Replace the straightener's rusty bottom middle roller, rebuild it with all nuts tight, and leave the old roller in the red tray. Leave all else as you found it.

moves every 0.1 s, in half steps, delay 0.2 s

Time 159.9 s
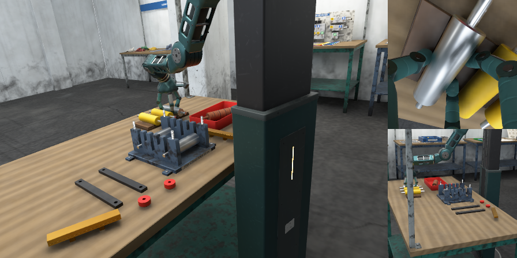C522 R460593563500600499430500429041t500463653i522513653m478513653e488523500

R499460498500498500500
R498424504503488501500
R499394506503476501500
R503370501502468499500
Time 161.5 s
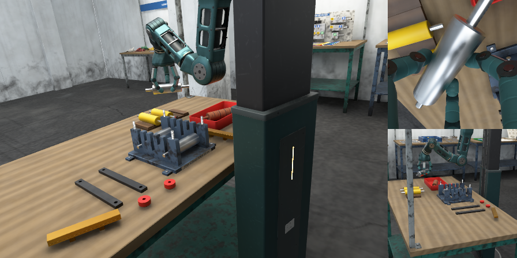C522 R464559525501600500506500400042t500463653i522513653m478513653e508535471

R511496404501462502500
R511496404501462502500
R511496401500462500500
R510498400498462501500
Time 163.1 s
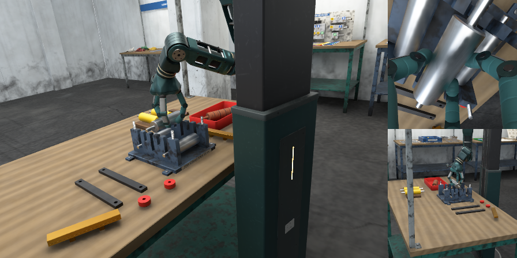C522 R470572463501600500576499435042t500463653i522513653m478513653e542531477

R502492499499500503500
R502494499
R502510499499498503500
R500526500
R503538501501500502500
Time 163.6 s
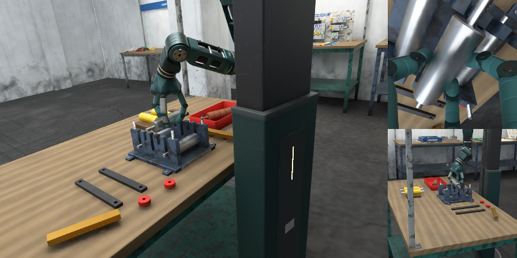C522 R470572463500600500576500435042t500463653i522513653m478513653e543530477

R500542500
R500544500
R500540500
R502534499
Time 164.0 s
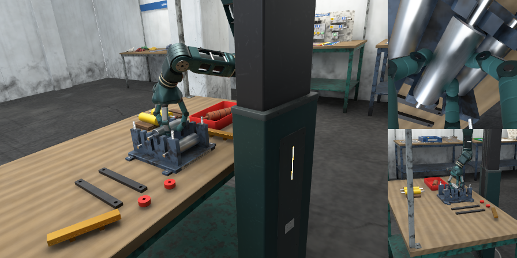C522 R470582463500600500576500436042t500463653i522513653m478513653e544530478

R500526500
R500510500
R500498500
hold
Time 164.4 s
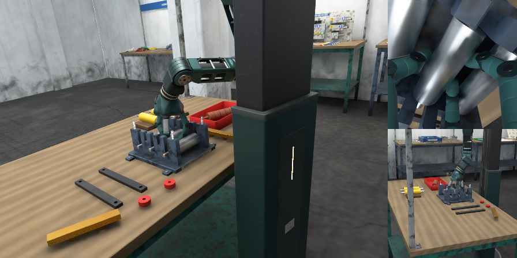C522 R470590463500600500576500436042t500463653i522513653m478513653e544530478

hold
R501500502t500517495i499499500m501499500
R499500503t500499500i499500500m501500500
R498500504i501500500m499500500
R498500504500500500500t500499500i501501500m499501500
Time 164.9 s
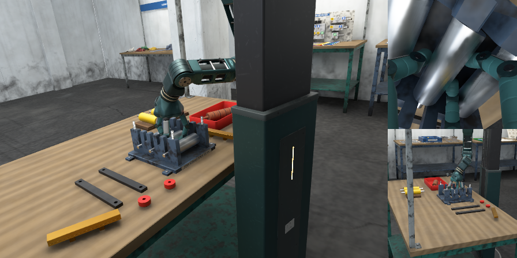C522 R470590463499600500576501435043t500462653i523513653m477513653e544529478

R496498505t500499500i502501500m498501500
R496494505t500498500i503502500m497502500
R496476505t500497499i504502499m496502499
R498456504500502500500
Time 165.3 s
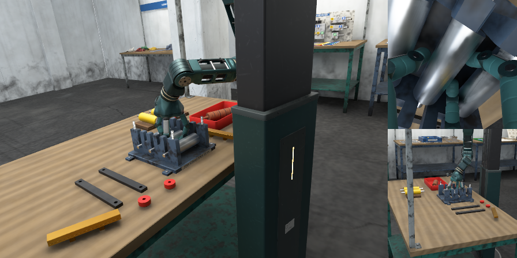C522 R470589463499600500576500435047t500460654i524514653m476514653e544530478

R497436507500508500500t500501500i501501499
R497426517500514500500t500504500i503502500m497501500
R493426536499524498500t500506500i504502500m496502500
R488434554501534497500m497502500
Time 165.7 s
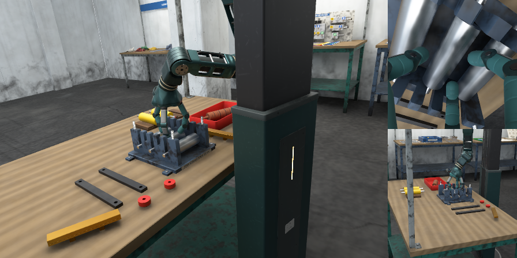C522 R469577465498600500573501432053t500459653i528516652m472516652e544530476

R486444565502538499500t500503499
R483454569502538499500
R484474573502538499500t500501500
R482490574502538499500
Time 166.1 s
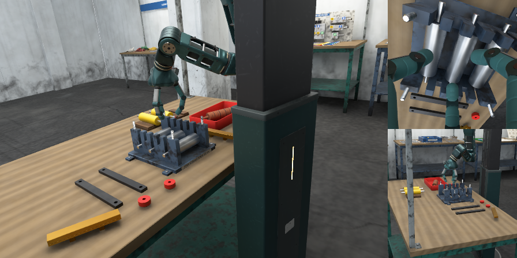C522 R466565477499600500553500415055t500464652i531518652m469518652e537533467

R482498574502538499500
R483500572500538500500
R484506570500538500500
R483510569502538499500
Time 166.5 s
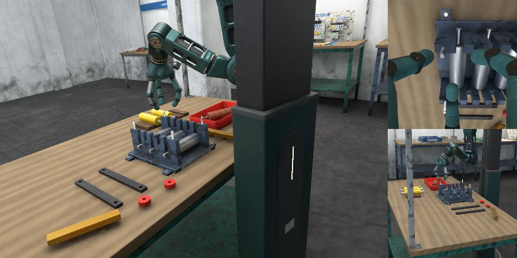C522 R463564491499600500531500405055t500464653i531518652m469518652e529535463

R482516567502538499500
R484520566502538499500
R486522565502538499500
R484522566503536501500
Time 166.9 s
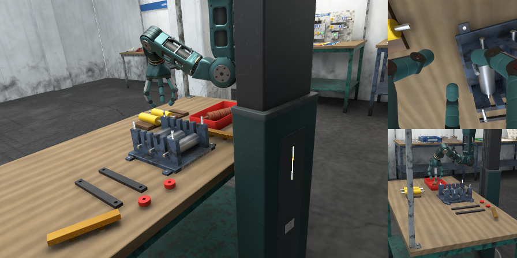C522 R460566505500600499504499400055t500464653i531518652m469518652e518536464

R485522568501536502500
R485524568500538500500
R483524569500538500500
R482524570502538499500
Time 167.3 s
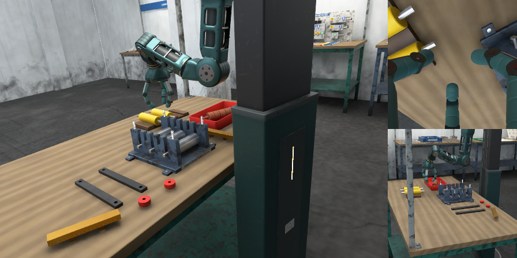C522 R456572521500600499474499403055t500464653i531518652m469518652e505535471

R483524572502538499500
R482526574502538499500
R481528580501538502500
R481528583501536502500
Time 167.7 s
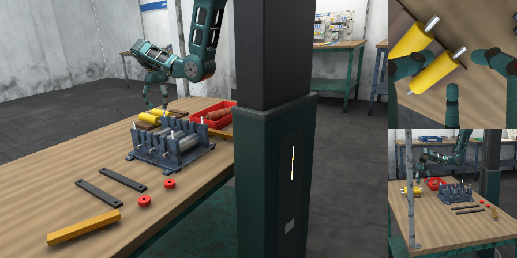C522 R453576534500600499452500412055t500464653i531518652m469518652e497533478

R484524573500530500500
R487518557502522499500
R494510531502512499500
hold
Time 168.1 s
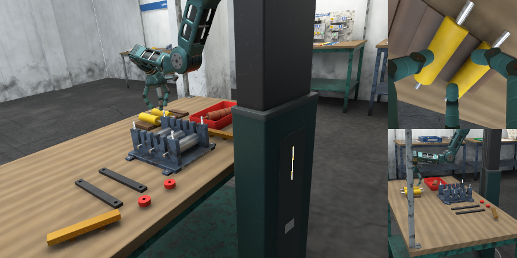C522 R450582550500600499432499426055t500464653i531518652m469518652e487527491

hold
R501500497
Rt500497500i502501500m498501500
R498502501t500493500i506503500m494503500
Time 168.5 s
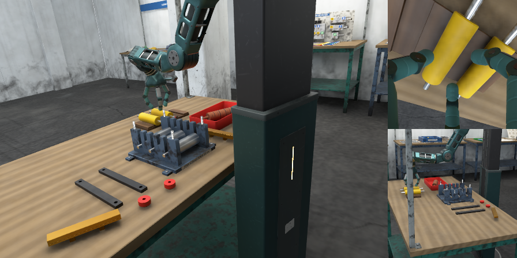C522 R449583552500600500430500429055t500464653i531518652m469518652e485525494

R498506501
R500522500
R499538498
R499544498
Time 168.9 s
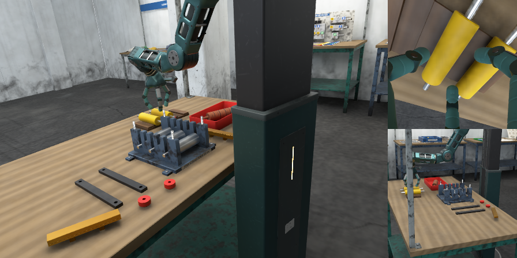C522 R449584552500600500430500429066t500458653i536521652m464521652e484525494

R500538500501498502500
R500524500
hold
hold
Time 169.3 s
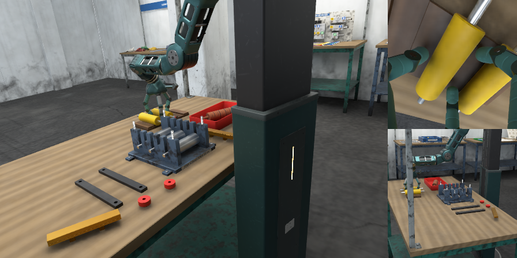C522 R449592552500600500430500428068t500457653i537521652m463521652e484524495

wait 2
Rt500511500i490494500m509495500
Rt500512504m510494500
Rt500524497
Rt500532487m504498500
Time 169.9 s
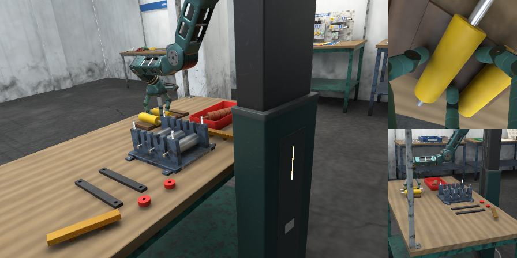C522 R449592552500600500430500428065t500459653i535520652m465520652e484524494

Rt500534482i493496499m505497499
Ri490494498m509495498
Ri486492497m512493497
Ri483490496m515491496
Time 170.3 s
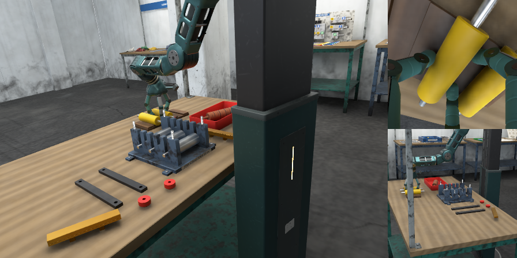C522 R449592552500600500430500428052t500468653i531518653m469518653e484524494

Ri482489494m518490494
Ri481489493m519489493
hold
hold
R500480500
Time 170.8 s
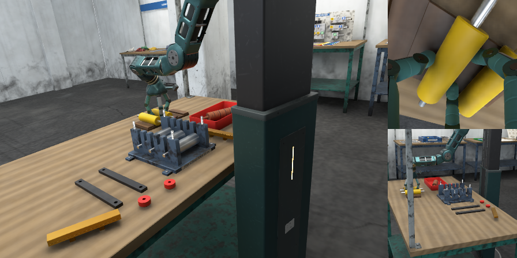C522 R449592552500600500430500428051t500467653i530517654m470517653e484524494

R501458497500496500500
R505434482501484502500
R513422458500472500500
R519430435500464500500
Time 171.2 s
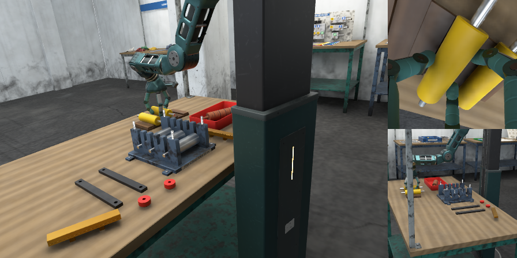C522 R449588552500600500432500427051t500467653i530517654m470517653e485525494

R523448422500462500500
R523462420500462500500
R521464423500464500500
R520466429500464500500
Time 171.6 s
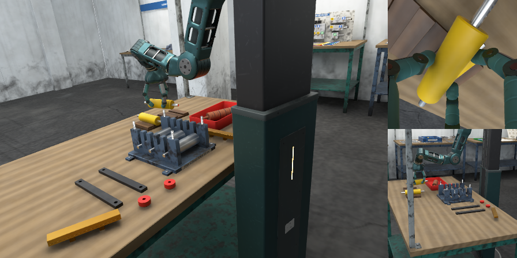C522 R453575538500600500453500412051t500467653i530517654m470517653e493531483

R520468429500462500500
R521470431500462500500
R521470431500464500500
R519470432500464500500
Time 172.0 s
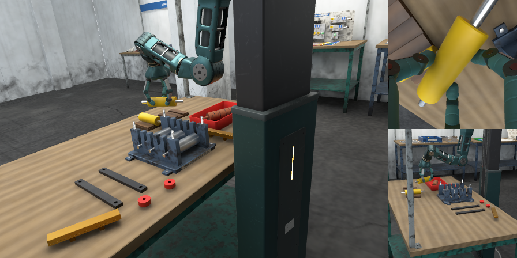C522 R457569523500600500478500402051t500467653i530517654m470517653e504535473

R518470433500462500500
R518470433500462500500
R519472432498464501500
R521476431500464500500
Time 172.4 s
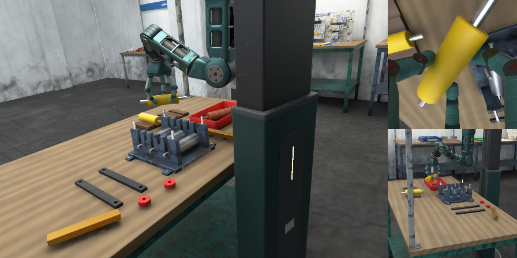C522 R461564509500600501505501400051t500467653i530517654m470517653e514536466

R522482428500464500500
R521490426500462500500
R521496423499462498500
R521502423499464498500
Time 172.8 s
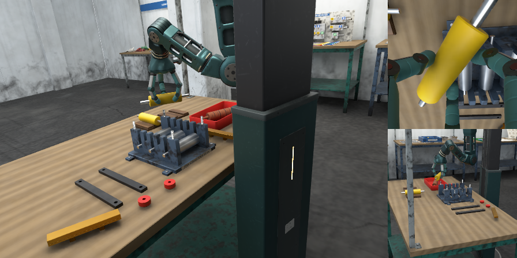C522 R465560494500600501531501405051t500467653i530517654m470517653e525535463

R522506421501464497500
R524512417499464498500
R524514414497464499500
R526518413497464502500
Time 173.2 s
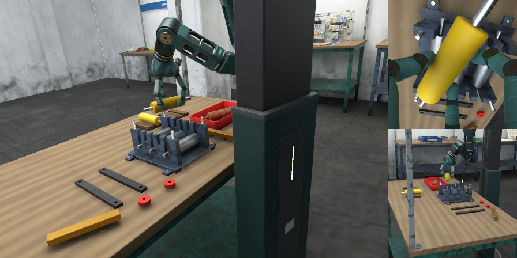C522 R470561475501600502558501419051t500467653i530517654m470517653e539532469

R524524417497466502500
R517536443497476502500
R507542474497486502500
R501530494
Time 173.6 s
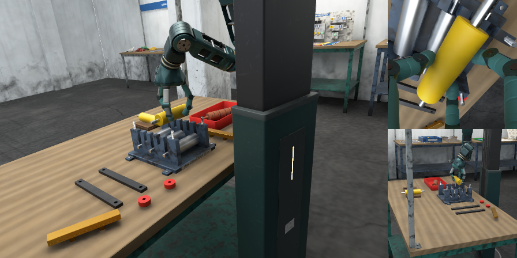C522 R475566460500600501574500433051t500467653i530517654m470517653e541530480

hold
hold
hold
hold
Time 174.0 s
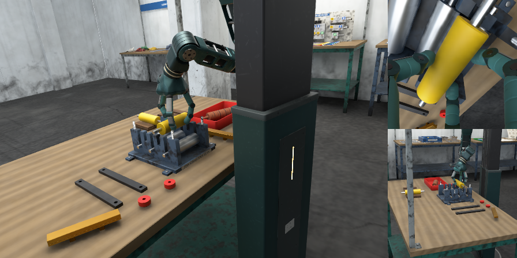C522 R475571459499600499577500436051t500467653i530517654m470517653e542529484

R501498497502502499500
R501510497
R500524500
R501534502
R500536500
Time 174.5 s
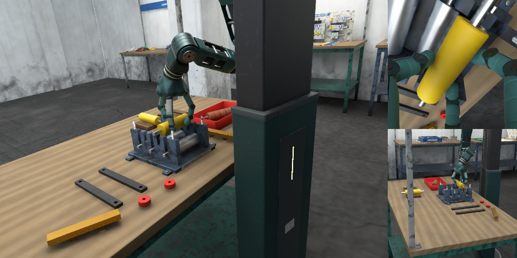C522 R475573458500600500576500435051t500467653i530517654m470517653e541529484

R502532499
R500524500
R501510502
R500500500
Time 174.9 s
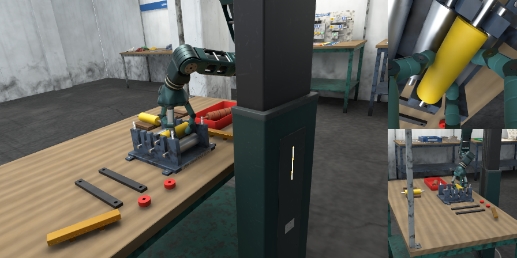C522 R475581458500600500576500435051t500467653i530517654m470517653e543529485

Ri495497498m504497498
Ri493496497m507496497
R500502500t500525490i493496497m506497498
Rt500508497i497498499m503498499
R499500503t500499500i499500500m501500500
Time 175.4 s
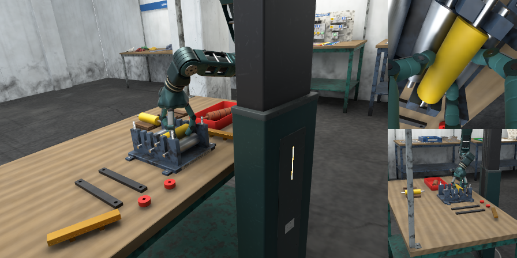C522 R475582458500600500576500435052t500468653i531518653m469518653e543529484

R498500504t500499500i500500501m500500501
Rt500499500i501501501m499501501
R496498505t500499499i502501500m498501500
R496494505500500500500t500496500i505503500m495503500
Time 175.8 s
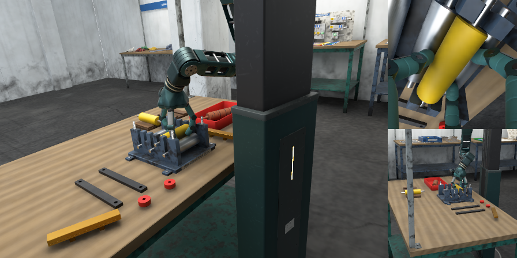C522 R475582458500600500576500435054t500465653i531518653m469518653e543529484

R495476503t500494499i506504499m494504499
R496456505t500496500
R493444514500508500500m497502499
R487442528500518500500i499500500m500500499
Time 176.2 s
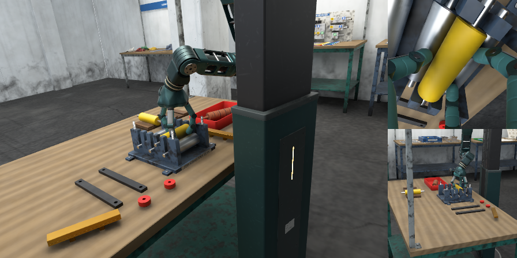C522 R475580459500600500576500435062t500461653i534520653m466520653e543529484

R476452547500528500500i498499500m502499500
R468466564500534500500
R466476571502538499500
R466480571502538499500
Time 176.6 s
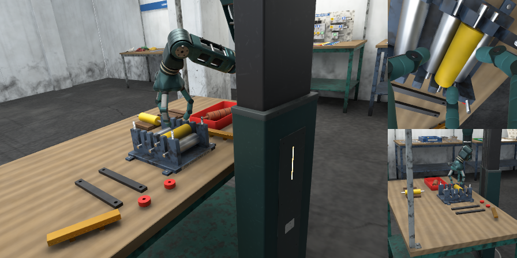C522 R472568465500600499568499427066t500459653i536521653m464521652e542530477

R466486568502538499500
R468490567503538501500
R470496563503538501500
R472498562503536501500
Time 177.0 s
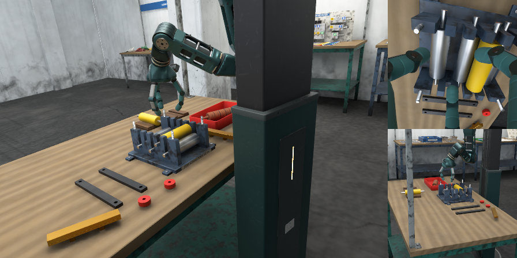C522 R464564481500600499543499410064t500459653i535520653m465520653e530534465

R471500560500536500500
R471500560500538500500
R471504560502538499500
R472506559502538499500
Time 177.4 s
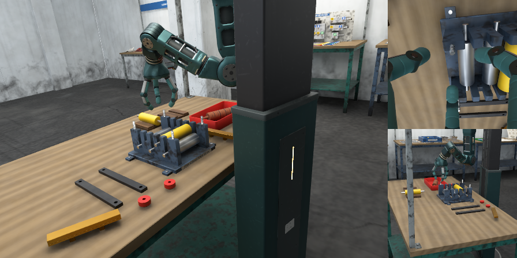C522 R459564492500600499521499402064t500459653i535520653m465520653e521535464

R472512559503538501500
R474518558501538502500
R473524557500536500500
R473528557502536499500
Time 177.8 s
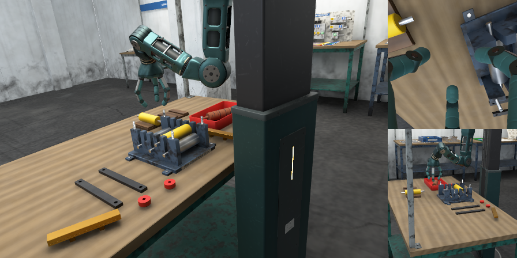C522 R452566506500600500490500400064t500459653i535520653m465520653e506535469

R473530557502538499500
R473530557501538502500
R471532560501538502500
R470532563500536500500
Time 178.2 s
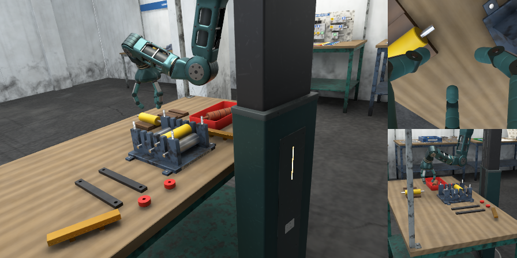C522 R447571517500600500467500406064t500459653i535520653m465520653e498534473

R469534566500538500500
R468536567502536499500
R471532560502530499500
R478524546501522502500
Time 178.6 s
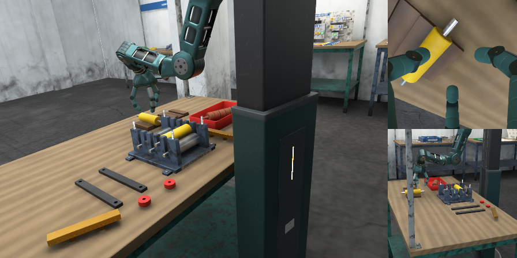C522 R440579531500600499440499420064t500459653i535520653m465520653e484527485

R488512525501512502500
R497504507
hold
hold
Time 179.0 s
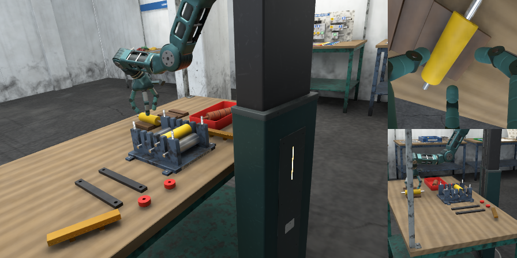C522 R436583540500600500430500429064t500459653i535520653m465520653e479524490

R502520499t500498500i501501500m498501500
R502542499
R502548499t500499500
R500540500500498500500
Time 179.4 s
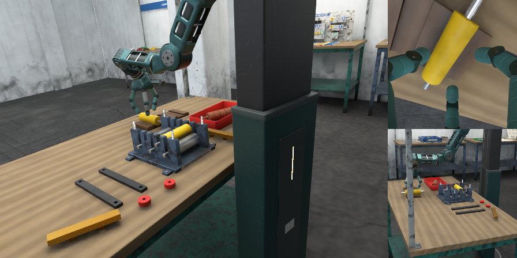C522 R437584540500600500430500429065t500459653i535520653m465520653e479524490

R500522500
R500508500
hold
hold
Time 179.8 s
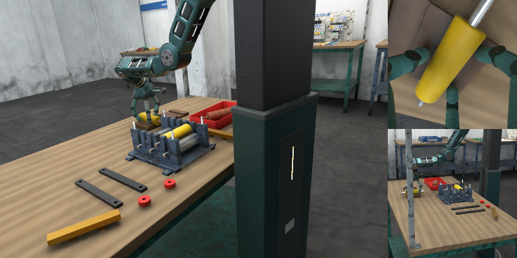C522 R437592539500600500431500428067t500458653i536521653m463521653e478523490

Rt500510500i491495500m510494500
Rt500512504
Rt500524497
Rt500532487i495497500
Rt500534482i491495498m507496498
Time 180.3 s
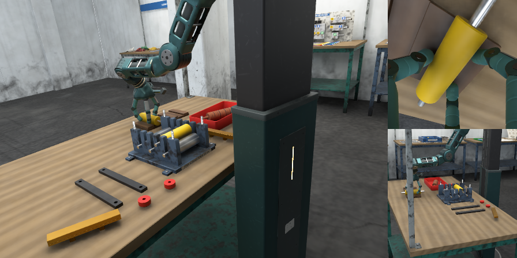C522 R437592540500600500430500428054t500465655i531518653m470517653e478523490

Ri487493497m510494497
Ri483490494m514492495
Ri481489493m517490494
Ri481489493m519489493
